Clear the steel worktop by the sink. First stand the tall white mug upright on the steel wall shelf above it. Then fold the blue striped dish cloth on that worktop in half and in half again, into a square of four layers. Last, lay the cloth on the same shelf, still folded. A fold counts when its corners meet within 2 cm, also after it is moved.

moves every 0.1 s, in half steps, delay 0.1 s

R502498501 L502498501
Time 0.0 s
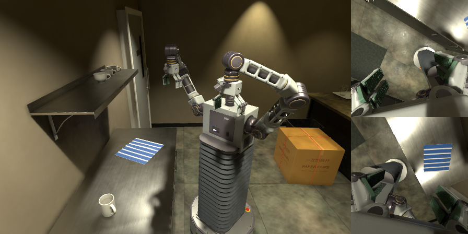C524 R494593578500600501432499573112e511583665 L561592464500600500432500573112e647582485

R498510501498500501500
R491528498492498502500
R479552498486496504500
R467574494483496505500
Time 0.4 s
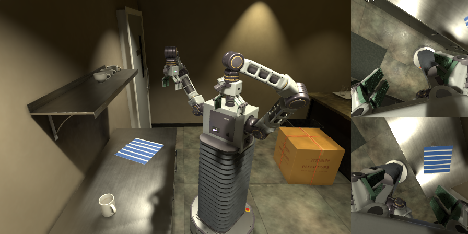C524 R492597578499600497431501572112e509585667 L562592464500600500432500573112e647582485

R462588492479496506500
R461594492476496504500
R461596492476496504500
R460596490477496506500
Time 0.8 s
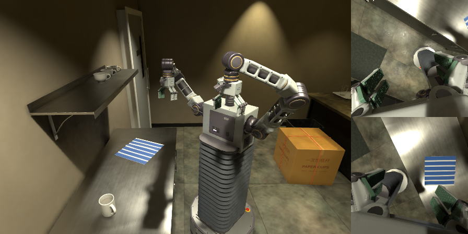C524 R483618576496598482429510569112e501598677 L561592464500600500432500573112e647582485

R462594490479496508500
R464592491479496506500
R466584491479496506500
R468576490481496505500e472596520
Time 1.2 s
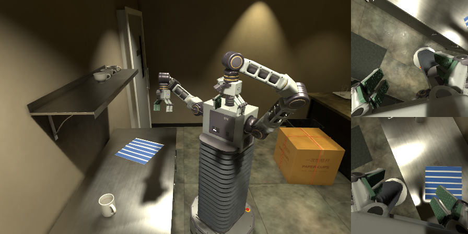C524 R475639573493594465426518565112e491618686 L561592464500600500432500573112e647582485

R470570488483496507500
R471566483483496507500
R471566479483496507500
R468568475484496509500e480618489
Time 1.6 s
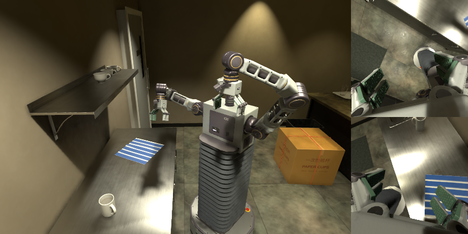C524 R467655570490588453423523559112e485642689 L561592464500600500432500573112e647582485

R464574468480494512500e492618488
R458580462477494513500e509608494
R456580454477496513500e514586496
R455576448477496515500e514564496
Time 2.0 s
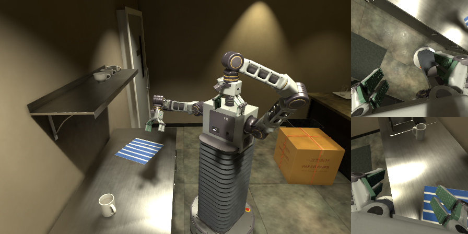C524 R459672562486578439418526552112e483668686 L561592464500600500432500573112e647582485

R455572440476494517500e509542495
R454566438476494517500e502522493
R458558439479496516500e494518485
R459548441481496514500
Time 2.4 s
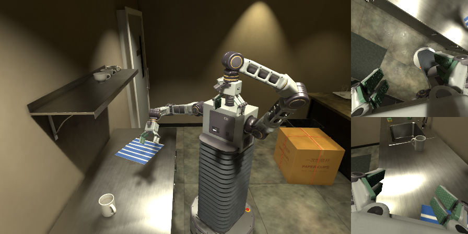C524 R450686551482566427414525544112e485678685 L561592464500600500432500573112e647582485

R458542439483496513500
R457542433485498514500 L504498501
R455538425485498514500
R453534418487498514500
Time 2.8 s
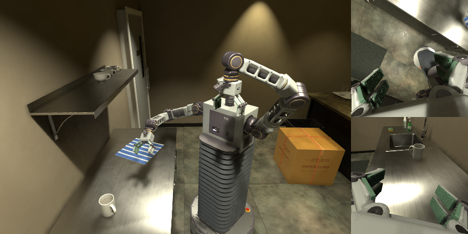C524 R439698534478554418410520538112e482688677 L561592464500600500432500573112e647582485

R452528416490498515500
R454518417492500515500
R457512418493500512500e478518421
R460510422495500512500e468490430
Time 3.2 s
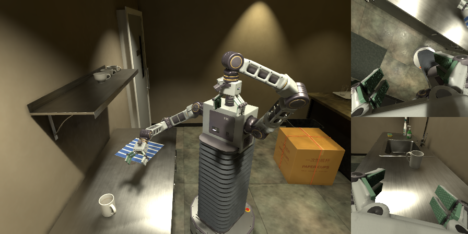C524 R431704518475546415407514534112e480701658 L561592464500600500432500573112e648582485

R459506424495502512500e463472433
R457506427494502510500e463466433
R458504429496500509500e467462432
R458506429496500509500e468456430
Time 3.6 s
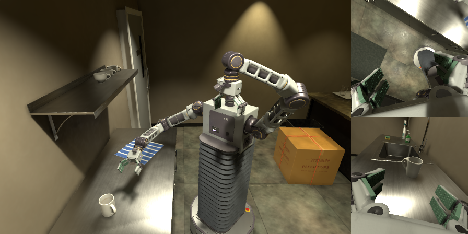C524 R422707499473540413406508533112e472697644 L561592464500600500432500573112e648582485

R458504429494502510500e472452427
R459506434496502509500e476450428
R465502449498502509500e481452439
R473498468e488462456
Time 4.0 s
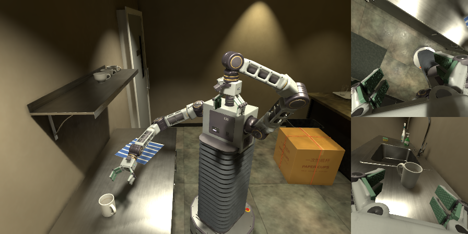C524 R414710481471535411405502532112e466687629 L561592464500600500432500573112e648582485

R483496490499502502500e496482476
Re497490490
hold
hold
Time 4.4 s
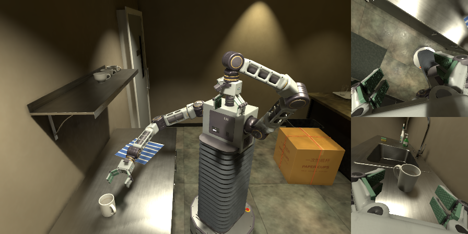C524 R411710478470534411405500532112e465682624 L561592464500600500432500573112e648582485

hold
hold
R502494501
R503494503
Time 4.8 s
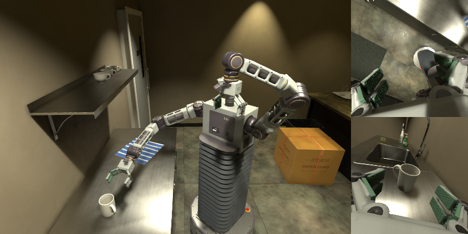C524 R411710478470534411405500532112e464682624 L561592464500600500432500573112e648582485

hold
R503496503
hold
hold
R502500493e496484485
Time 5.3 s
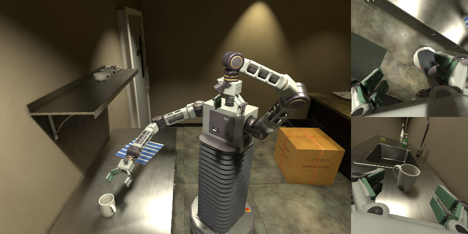C524 R411709478470534411405500532112e464682624 L561592464500600500432500573112e648582485

R500502485500498500500e491464474
R499502482500496500500e489446468
R499502482e490438465
R511504478499498498500e494438462
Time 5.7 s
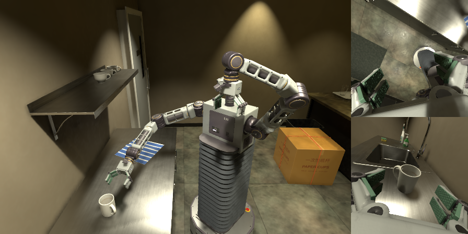C524 R410711475471534411405500531112e463675620 L561592464500600500432500573112e648582485

R519508480499496498500e495438460
R509504489e500434461 Le493502498
R496496501e502430462 Le491502498
R486492508501502502500e504436468 Le491502498
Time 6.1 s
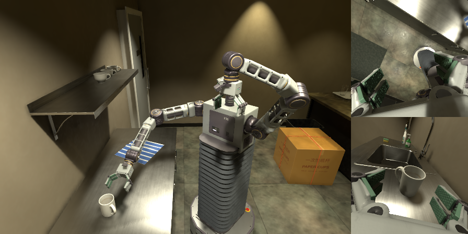C524 R411712471473534410404501529112e462661613 L561592464500600500432500573112e648582485

R491494505e508460469
R499500498e509478471
R505502495e509482471
R503500495502498499500e509484471
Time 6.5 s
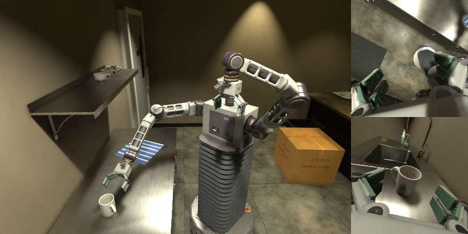C524 R408712471472534410404500529112e462652608 L561592464500600500432500573112e648582485

R502498493e510484470
R502500493e510488470
R502500493
R501502496501498502500
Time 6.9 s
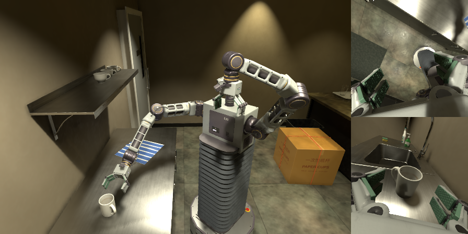C524 R408713469474535410404500528112e464648604 L561592464500600500432500573112e648582485

R503500495
R499500490
R496506476500498500500
R495510466e524520435
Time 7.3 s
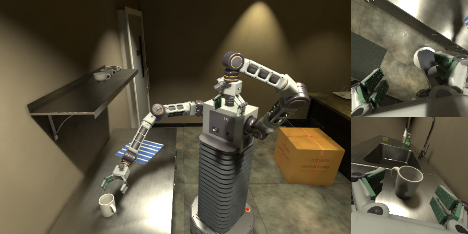C524 R407713467474534410404500527112e465648599 L561592464500600500432500573112e648582485

R494510462e525534439
R492512465500500500500e527540441
R492514465e535548439
R493508467e537550438
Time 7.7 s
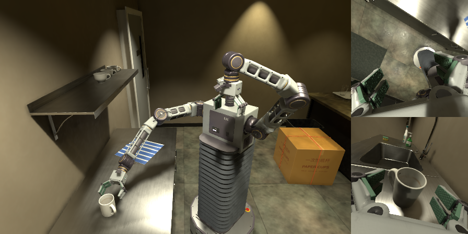C524 R405716460476535409403500526112e470653587 L561592464500600500432500573112e648582485

R495510474
R497502480
R502500491
hold
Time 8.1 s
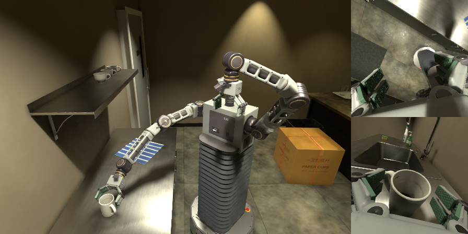C524 R402719452476535409403500526112e477661577 L561592464500600500432500573112e648582485

hold
R502496508498500501460
R504496507498500501460
R506496507500500500460
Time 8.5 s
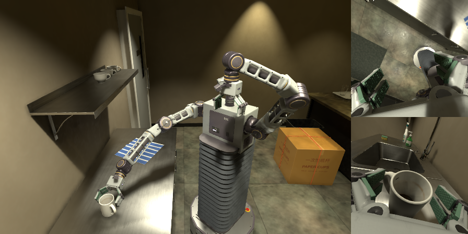C524 R402719451476534409403500526112e477662576 L562592464500600500432500573112e648582485

hold
hold
hold
R504496505500500500460
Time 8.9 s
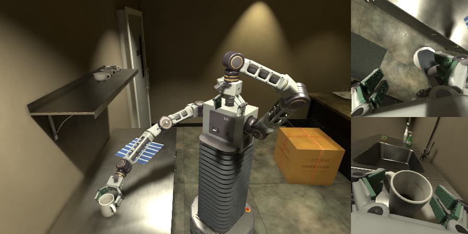C524 R403719451476534409403500526107e477662576 L562592464500600500432500573112e648582485

R504496507500500500460
hold
hold
R504498505
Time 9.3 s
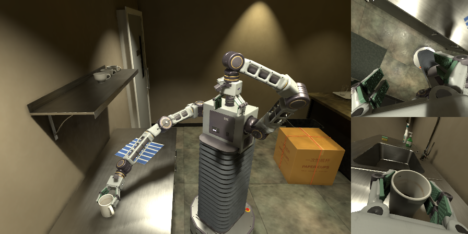C524 R403719451476534409403500526078e477662576 L562592464500600500432500573112e648582485

hold
hold
R504478507
R504458507e489476513
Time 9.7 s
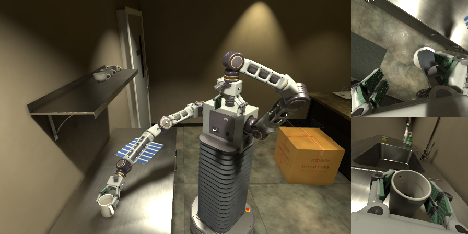C524 R403719451476534409403500525078e477662576 L562592464500600500432500573112e648582485

R506434507500502500500e482464524
R513426511500504500500
R523426515498508501500
R531436516498510499500
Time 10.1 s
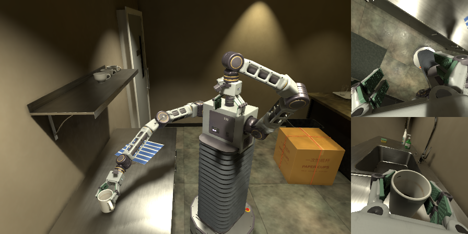C524 R403710451475535410404500527078e473652583 L561592464500600500432500573112e648582485

R535442515499512498500
R542438516500516500500
R548432518500518500500e480494547
R556424522500520500500e486484541
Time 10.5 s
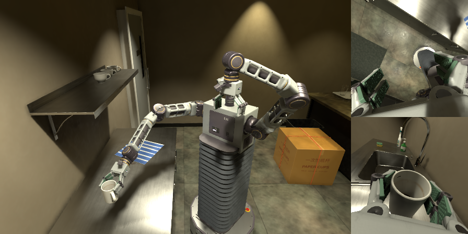C524 R410695454465535413407500537078e467645595 L562592464500600500432500573112e648582485

R560412523498522499500
R562410522499522498500
R560406523500522500500
R554404525500522500500
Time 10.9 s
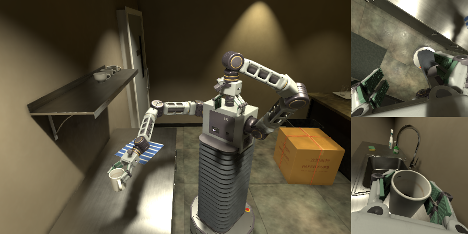C524 R422677459451534420415500552078e464640605 L561592464500600500432500573112e648582485

R546404525500520500500
R538400527500518500500
R535398528500514500500
R527394530499512498500
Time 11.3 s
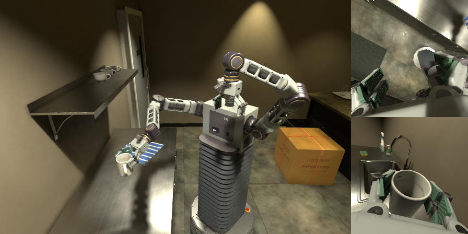C524 R432657464439534428424500565078e466630607 L561592464500600500432500573112e648582485

R519392530499510498500e517450508
R510392530500506500500
R504392530498504501500
R498394532
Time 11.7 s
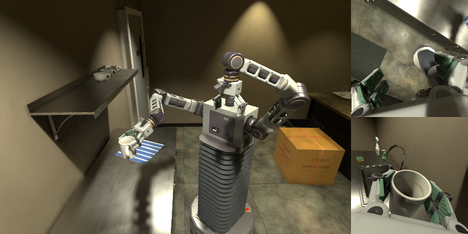C524 R436637470435535433428500570078e469619611 L561592464500600500432500573112e648582485

R494392533
R492390533
R493392535
R493392535
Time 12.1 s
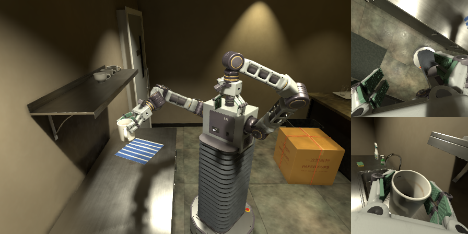C524 R435612477434535434429500571078e472612615 L561592464500600500432500573112e648582485

R492392533
R494390533e520468499
R494392533e524466496
R495392535
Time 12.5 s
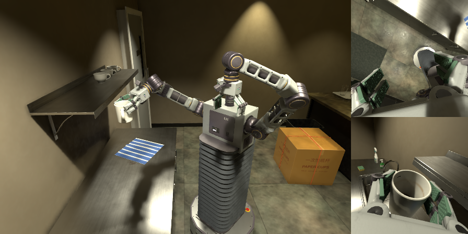C524 R433589484434535434429500571078e475606616 L561592464500600500432500573112e648582485

R495392535
R481398536
R459412538499504502500
R433436541499508502500
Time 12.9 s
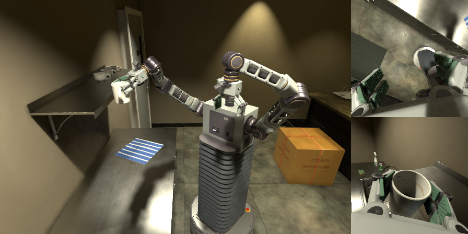C524 R431567491434535434429500571078e480599614 L562592464500600500432500573112e648582485

R413466538498512501500
R401490533498512501500
R404504526499510502500
R410508520499508502500
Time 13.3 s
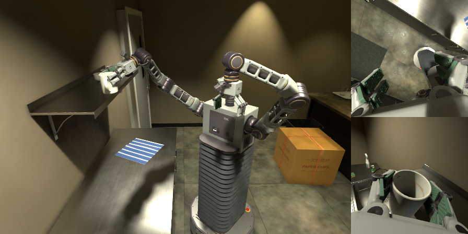C524 R413558498429535439434500576078e482598610 L561592464500600500432500573112e648582485

R416510513
R433512506
R453508503
R474502503
